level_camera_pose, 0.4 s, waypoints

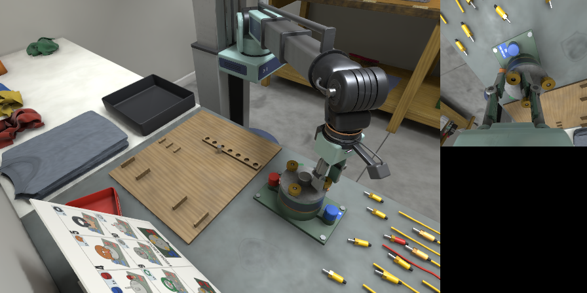R 210 459 373, 0 100 0, -90 0 -44, 35. Camera 581, -4 68 74, 100 6 0
R552615343500600500410500456035

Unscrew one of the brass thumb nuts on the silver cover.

R552615343500600500411500455018
